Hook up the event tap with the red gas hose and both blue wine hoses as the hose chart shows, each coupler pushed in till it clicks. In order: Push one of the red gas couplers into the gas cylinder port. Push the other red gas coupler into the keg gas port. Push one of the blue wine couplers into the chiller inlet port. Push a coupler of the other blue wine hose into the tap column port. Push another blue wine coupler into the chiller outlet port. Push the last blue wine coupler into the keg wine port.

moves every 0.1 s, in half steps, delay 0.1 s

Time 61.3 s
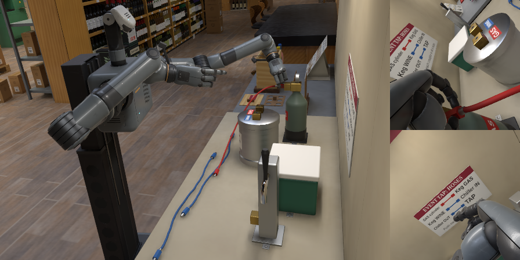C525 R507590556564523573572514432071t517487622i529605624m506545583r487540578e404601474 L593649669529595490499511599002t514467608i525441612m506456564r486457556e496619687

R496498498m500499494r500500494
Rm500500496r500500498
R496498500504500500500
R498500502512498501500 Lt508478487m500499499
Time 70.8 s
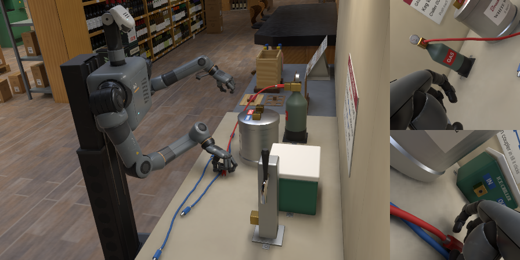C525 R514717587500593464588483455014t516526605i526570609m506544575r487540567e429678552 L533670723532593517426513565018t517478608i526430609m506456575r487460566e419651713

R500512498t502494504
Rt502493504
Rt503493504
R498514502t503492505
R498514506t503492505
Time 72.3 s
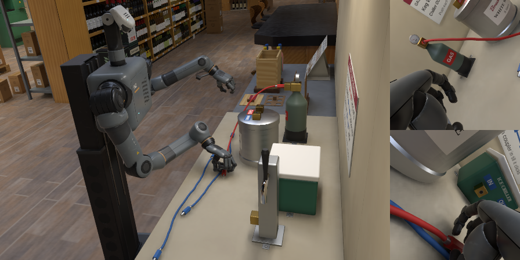C525 R514716588499593464588484456009t516528607i525564609m506544575r487540567e429678552 L533670723532593517425513565018t517478608i526430609m506456575r487460566e418651713

Rt502502501i500495500
Rt502503501i500495500
Ri500495500
Rt502499501i500499500
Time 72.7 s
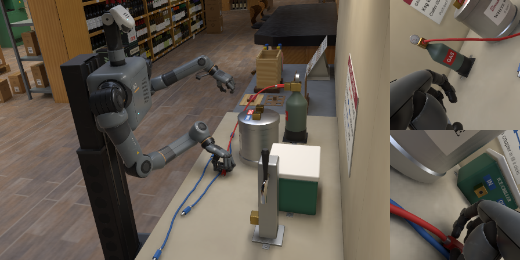C525 R514716588499593464588484456005t516529607i525559609m506544575r487540567e429678552 L533670723532593517425513565018t517478608i526430609m506456575r487460566e418651713

Rt502507497i499492495m500500498r500500498
R500502500t504516493i499485490m500500497r500500497
R500502500t505522489i499480486
Rm500500497r500500497
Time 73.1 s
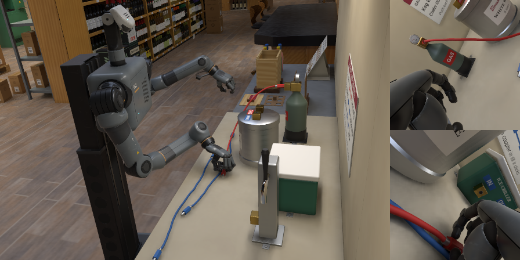C525 R514716588499593464588484456004t516530608i525557608m506544573r487540565e429678552 L533670723532593517426513565018t517478608i526430609m506456575r487460566e418651713

Rt505523488m500500497r500500497
Rm500500497
Rm500500497r500500497
Ri499481488m500497502
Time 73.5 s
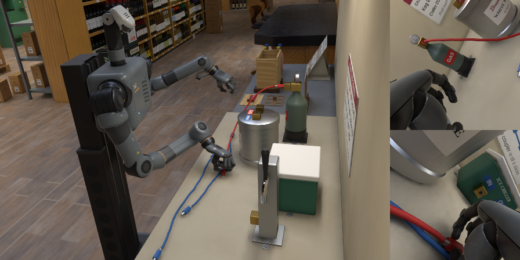C525 R514716588499593464588484455004t515530608i525557608m506544569r487540561e429678552 L533670723532593517426513565018t517478608i526430609m506456575r487460566e418651713

Rm500499505
hold
Rm500500506
Rm500499504
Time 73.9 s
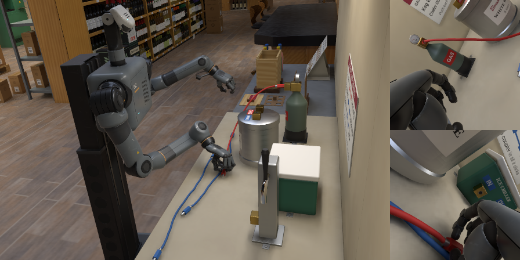C525 R514716588500593464588483455003t515530609i525556609m506542574r487540560e429678552 L533670723532593517426513565018t517478608i526430609m506456575r487460566e418651713

Rm500498504
Rm500498504
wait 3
Rm500498504
hold
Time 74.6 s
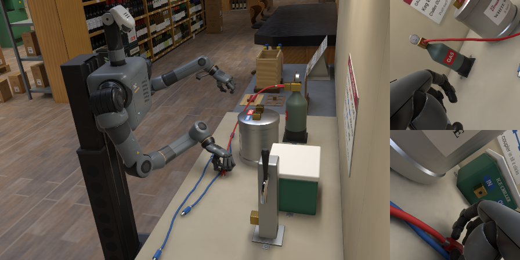C525 R514716588500593464588483455002t515530609i525556609m506539581r487540560e429678552 L533670723532593517426513565018t517478608i526430609m506456575r487460566e418651713

Rm500498504
Rm500499504
Rm500499504
Rm500499504
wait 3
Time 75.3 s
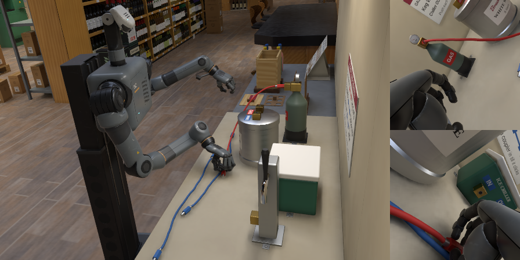C525 R514716588500593464588483455000t515530609i525556609m506537589r487540560e429678552 L533670723532593517426513565018t517478608i526430609m506456575r487460566e418651713

R502498498
R506494496e516498489
R520492489e529494481
R533496482e531492485
R535504480
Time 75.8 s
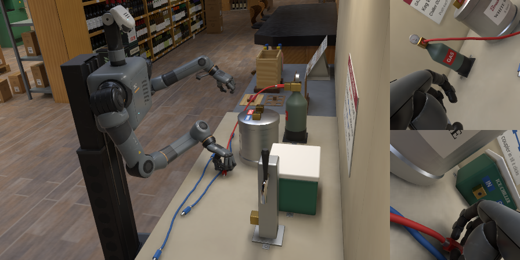C525 R517715587499593464588483456000t515530609i525556609m506537589r487540560e434677550 L533670723532593517426513565018t517478608i526430609m506456575r487460566e418651713

R529508485
R516506491
R506506496
hold
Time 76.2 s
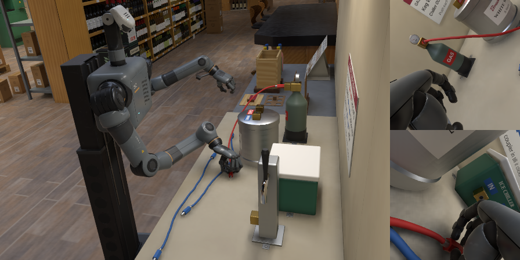C525 R522716584499593464588484456000t514530609i525556609m506537589r487540560e436676549 L533670723532593517426513565018t517478608i526430609m506456575r487460566e418651713

hold
hold
hold
R500504500t505520490i499484490m500500504
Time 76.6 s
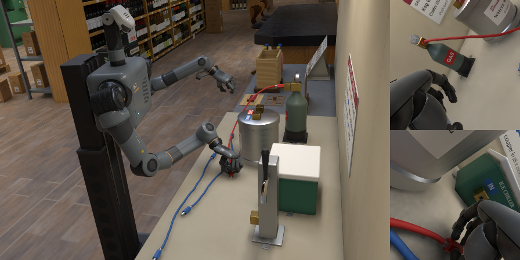C525 R523716584499593464588483456000t514529609i525556609m506537589r487540560e436676549 L533670723532593517426513565018t517478608i526430609m506456575r487460566e418651713

R500502500t502509496i499493496m500500502
Rt500499500i500501500m500500499
R500504500
R498506500t500498500i500502500
R498508500t500497500i500503500
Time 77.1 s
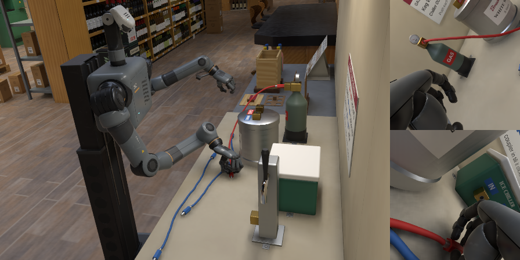C525 R523716584499593464588484455002t514528609i525557609m506537589r487540560e436676549 L533670723532593517426513565018t517478608i526430609m506456575r487460566e418651713

R500510498t501496500i501507500m500501497r500500501
R500510498t503492499i501512500m500504491r500500504
R500506500i501511500m500505490r500500505
Rt504494499i501506500r500500505
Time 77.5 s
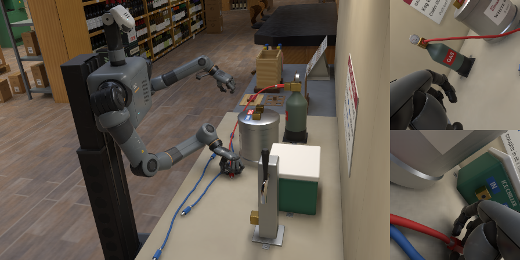C525 R523718584499593464588484456014t515523607i526568609m506540581r487540563e436676549 L533670723532593517426513565018t517478608i526430609m506456575r487460566e419651713

Rt504496500i500501500m500503495
Rm500502497r500500502
Rt504498500m500502497
Rt502499501i500498500r500500501
Rt501503501i500495500
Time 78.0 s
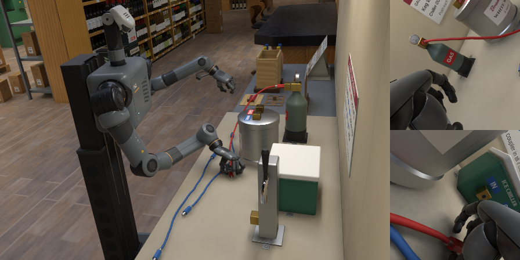C525 R523718584499593464588484456019t517521606i526569609m506543576r487540566e436676549 L533670723532593517426513565018t517478608i526430609m506456575r487460566e419651713

hold
Rt501504501i500495500
R500502498t501504501i500495500
Rt501504501i500495500
